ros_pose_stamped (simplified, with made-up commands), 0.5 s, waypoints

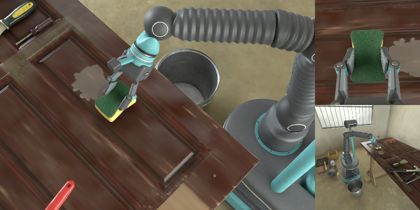R 398 461 879, 0 65 -76, 100 0 0, 47. Camera 0 769 1892, 28 -33 -90, -71 -70 4
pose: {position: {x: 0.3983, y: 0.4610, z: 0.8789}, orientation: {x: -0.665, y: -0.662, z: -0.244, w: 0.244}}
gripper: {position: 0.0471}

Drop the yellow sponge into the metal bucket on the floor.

pose: {position: {x: 0.4163, y: 0.3951, z: 0.8897}, orientation: {x: -0.707, y: -0.634, z: -0.218, w: 0.224}}
gripper: {position: 0.0459}
